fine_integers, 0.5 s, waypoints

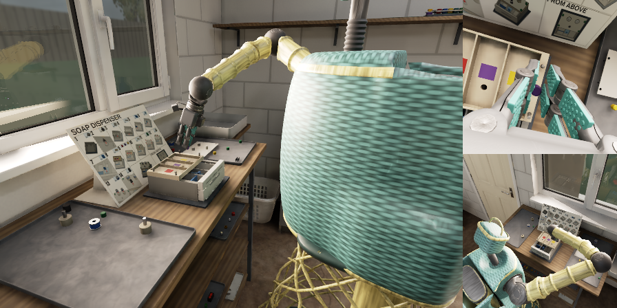R 634 15 1049, 36 10 -93, 28 -96 0, 14. Base. Camera -110 729 1397, 54 -76 -37, -81 -58 -1
63383,1485,104877,-30079,-4239,-5840,1426,0,0,0

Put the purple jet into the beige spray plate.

58369,9207,102582,-29979,-4236,-5825,0,-1,0,-9
